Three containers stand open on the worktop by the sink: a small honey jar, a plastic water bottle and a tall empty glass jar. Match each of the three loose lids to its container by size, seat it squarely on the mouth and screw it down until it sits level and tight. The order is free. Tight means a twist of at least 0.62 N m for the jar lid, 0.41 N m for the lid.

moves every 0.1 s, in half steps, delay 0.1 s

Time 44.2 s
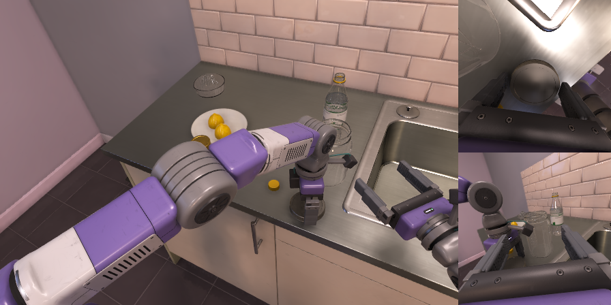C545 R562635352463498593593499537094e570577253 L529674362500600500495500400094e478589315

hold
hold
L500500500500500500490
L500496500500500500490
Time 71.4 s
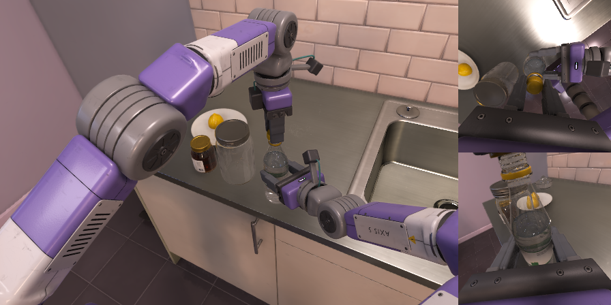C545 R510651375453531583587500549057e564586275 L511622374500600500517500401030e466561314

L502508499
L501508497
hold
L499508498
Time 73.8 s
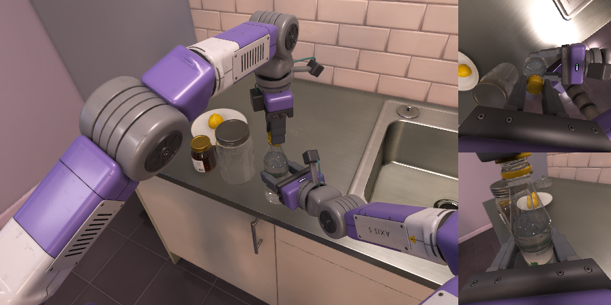C545 R510651375453531583587500549057e564586275 L511623374500600500517500401030e466561314

R500502500 L499508503
L499510503
L499512503
hold
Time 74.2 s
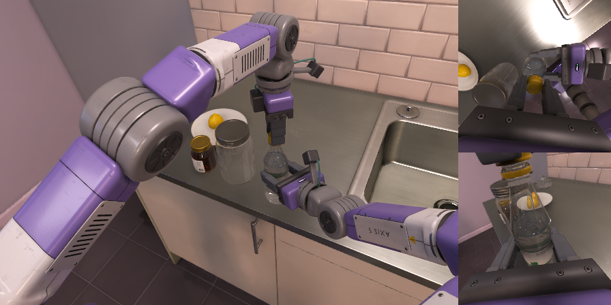C545 R510651375453531583587500549056e564586275 L511624374500600500517500401030e466562314

L499510503498500501500
L498510501
hold
L500510500499500503500
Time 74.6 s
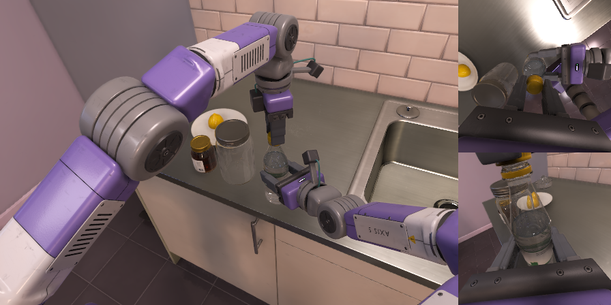C545 R510651375453531583587500549056e564586275 L511624374500600500517500401030e466562314

R501500502500500500500 L501500502500500500500
hold
hold
R500500500
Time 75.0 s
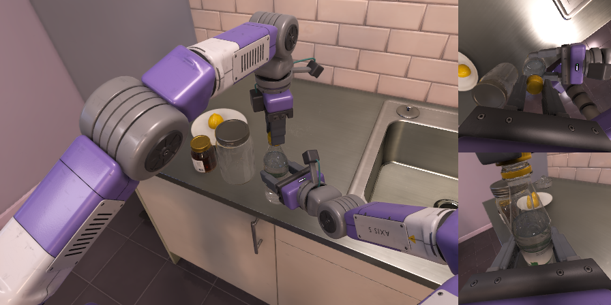C545 R510651375453531583587500549056e564586275 L511624374500600500517500401030e466561314

hold
R500500500500500500497 L500502500
R500500500500500500497 L500506500
L500508500500512500500
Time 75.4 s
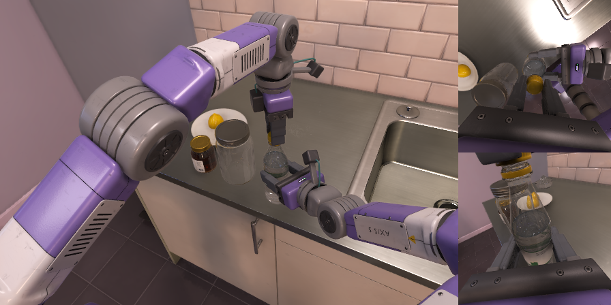C545 R510651375453531583587500549056e564586275 L511624374500600500517500401030e466561314

L501508502500534500500
L501508502500560500500
L499508503500586500500
L499508503500602500500
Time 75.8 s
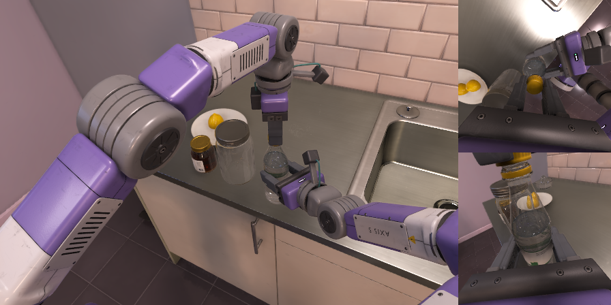C545 R510651375453531583587500549056e564586275 L511624374500600500483500401030e466561315

L499508503500608500500
L499506503500610500500
L499506503500610500500
L500506504500610500500
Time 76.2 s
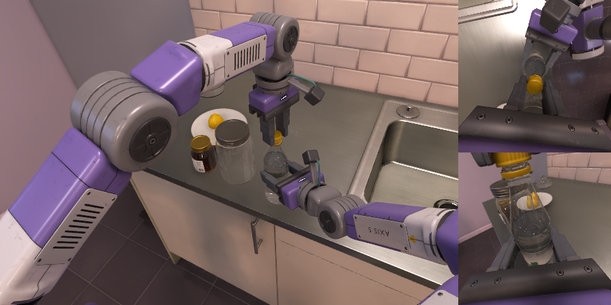C545 R510651375453531583587500549056e564586275 L511624373500600499417500444030e463560317

L502506504500608500500
L502506504499608498500
L502506504501610497500
L502506504501610497500
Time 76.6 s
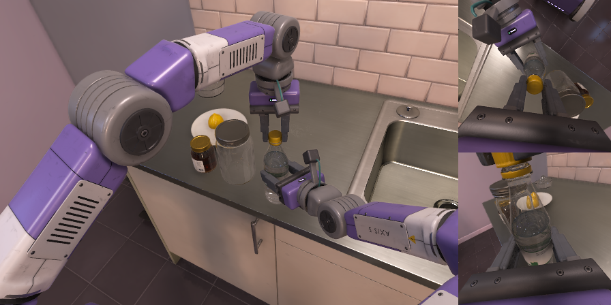C545 R510651375453531583587500549056e564586275 L511624374499600499402500522030e461561319

L504506503501610497500
L504506503501608497500
L504504503499608498500
L503504501499610498500
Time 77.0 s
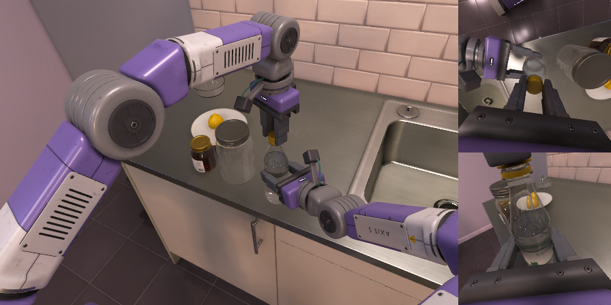C545 R510651375453531583587500549056e564586275 L511624374499600500449500586030e458560321

L503504501499610498500
L503504501499610498500
L503504501499610498500
L503504501499610498500
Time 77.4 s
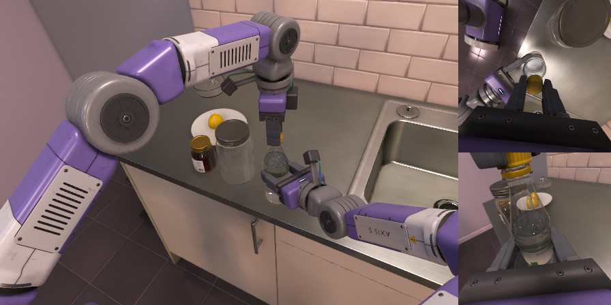C545 R510651375453531583587500549056e564586275 L511624374499600500529500596030e456561324

L502504499499608498500
L504504498499600498500
L502502499499584498500
L502504499499566498500
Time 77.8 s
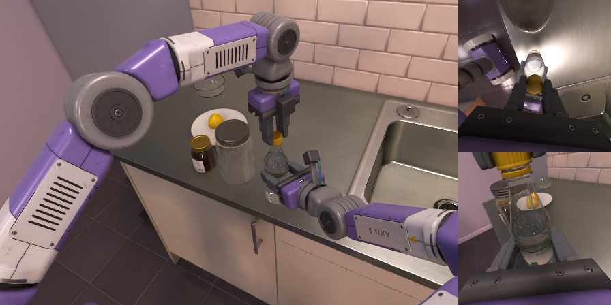C545 R510651375453530583587500549056e564586275 L511624374500600500587500549030e454562326

L502506499500550500500
L502508499500538500500
L502508499500528500500
L502508499498520501500
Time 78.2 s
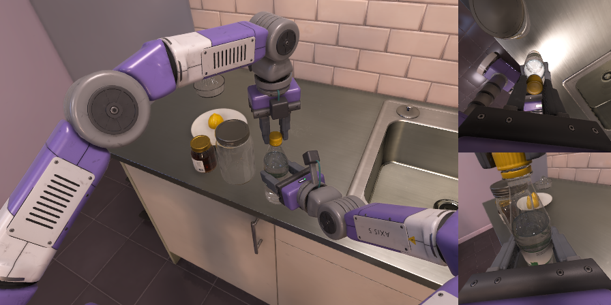C545 R510651375453530583587500549056e564586275 L511624374500600500599500516030e453562327

L502508499498516501500
R498500501499496498497 L502508499500514500500
hold
R497500499499494498497
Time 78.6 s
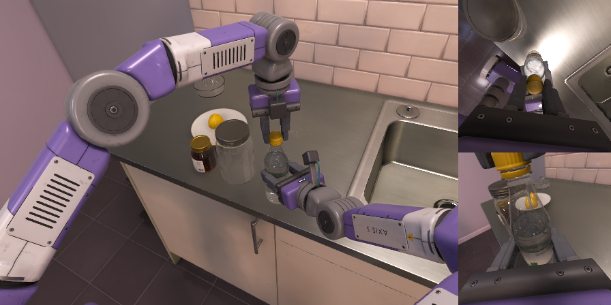C545 R510651376455530584588500547056e564586276 L511624374501600500600499510030e453562327

R497500499499494498497 L502508499498508501500
hold
L499508498
R497500499499494498497
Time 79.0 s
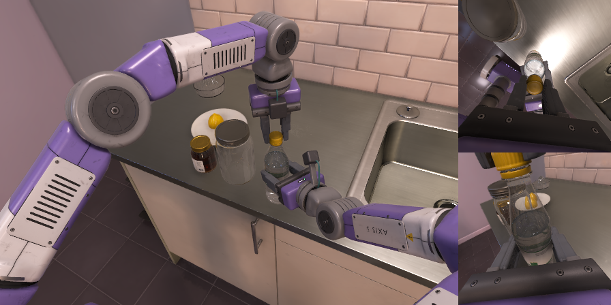C545 R511651376455530584588500547056e564585276 L511625374501600500600499510030e453563327

R497500499499494498497
hold
hold
L499506498498508501519
L499504498
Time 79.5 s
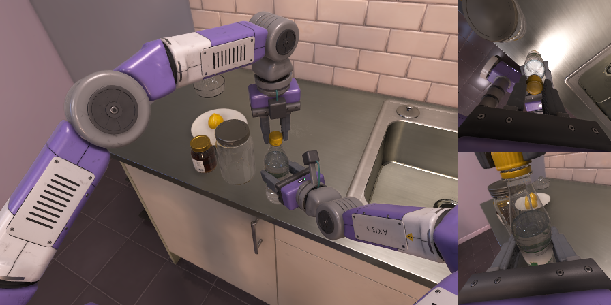C545 R510651376455530584588500547056e564585276 L511624374501600500600499509030e453562327

hold
L501500497
L500486500
R499500498500500500497 L497470499500502500531
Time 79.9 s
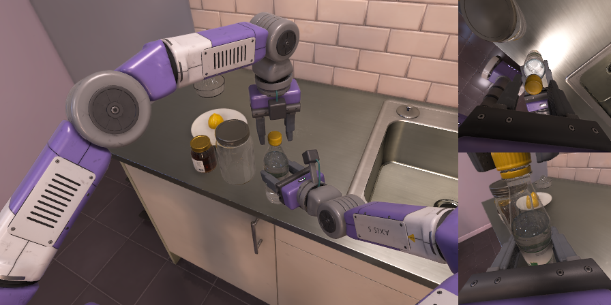C545 R510651376453531583587499549056e564586275 L511625374500600499600500507049e453563327

R497500499500500500497 L492448497
R500496500500500500497 L481434494
R501484502498500501497 L456446484e457440482
R507470510500502500500 L429464476
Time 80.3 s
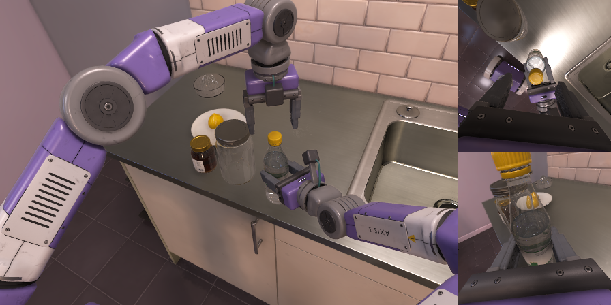C545 R510651375453531583587499549056e564586275 L509614373500600499600500506080e452559326

R529472530502508499497 L419474474
R552486550503516501497 L425478476
R559500555501518502497 L446484483
R550508546500516500497 L465490489
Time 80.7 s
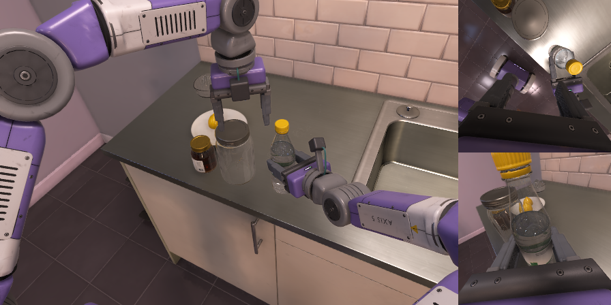C545 R517647381459531586590499544056e563584276 L493608368500600500600500506080e436544321

R532516527500510500497 L481494494
R512522510500504500538
R503516501
hold
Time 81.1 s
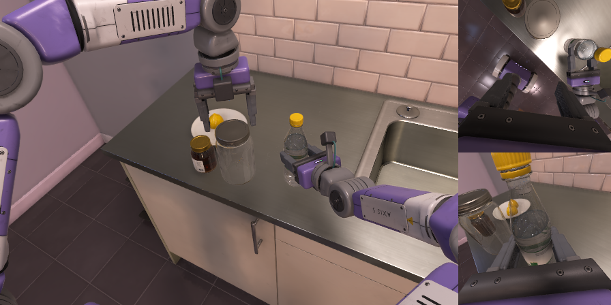C545 R524651388465531588593500537056e562587279 L488606367500600499600500506080e431541319

R500500500
L499500498
hold
hold
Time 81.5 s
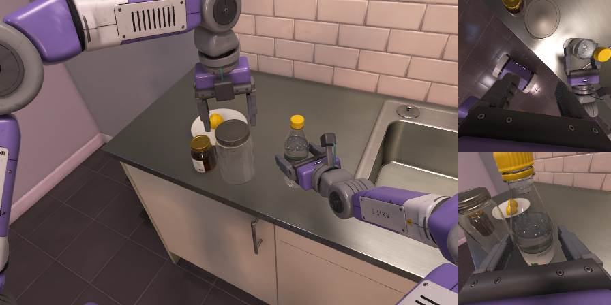C545 R524651388465531588593500537090e562588279 L488606367500600499600500506080e431541319

hold
hold
hold
R508492485e511496481
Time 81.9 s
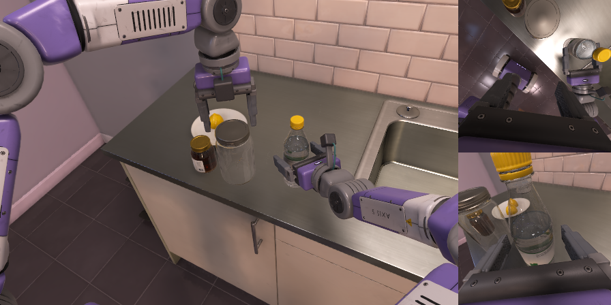C545 R524651388465531588593500537094e562588279 L488606367500600499600500506080e431541319

R516482465
R525468443
R531460424
R534456417
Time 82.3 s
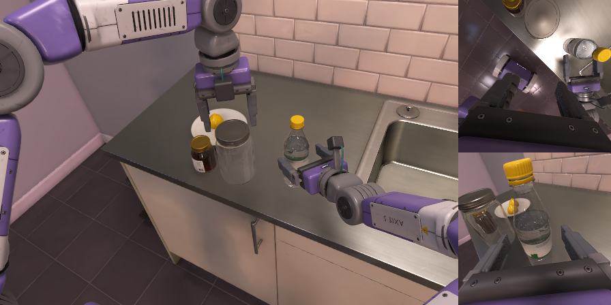C545 R527647381465531588593500537094e565583272 L489606367500600499600500506080e431541319

R532458421
R525468435
R517478458
R508488480
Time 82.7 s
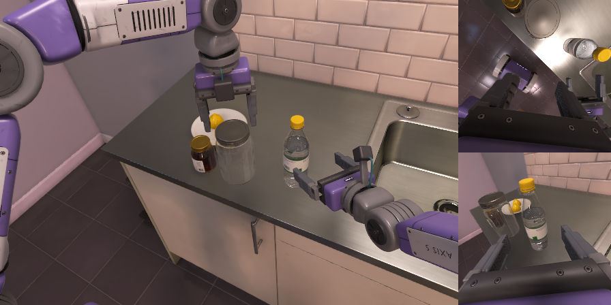C545 R534638363466531588593499536094e567571255 L488606367500600499600500506080e431541319

R502496495
hold
hold
R500500500
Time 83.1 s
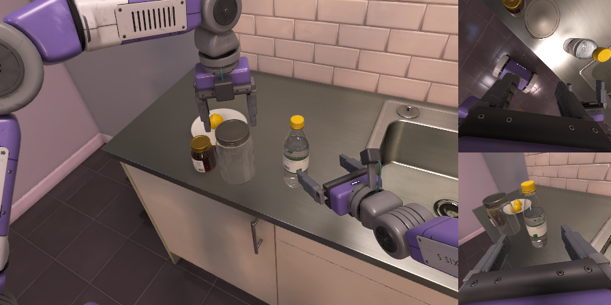C545 R535637361465531588593500537094e567570254 L488607367500600499600500506080e431541319

hold
hold
hold
hold
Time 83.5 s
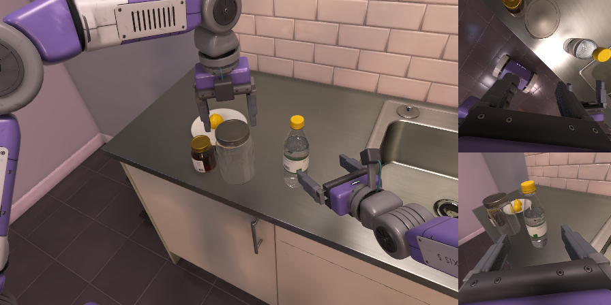C545 R535637361465531588593500537094e567570254 L488606367500600499600500506080e431541319

hold
hold
hold
hold
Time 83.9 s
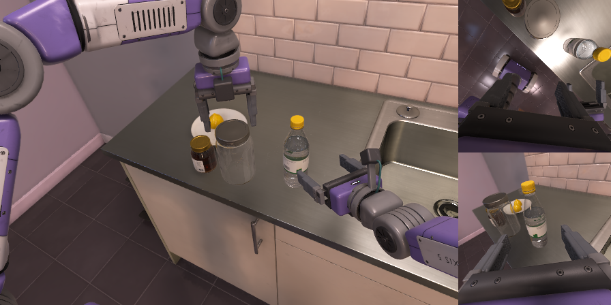C545 R535637361465531588593500537094e567570254 L488606367500600499600500506080e431541319

done
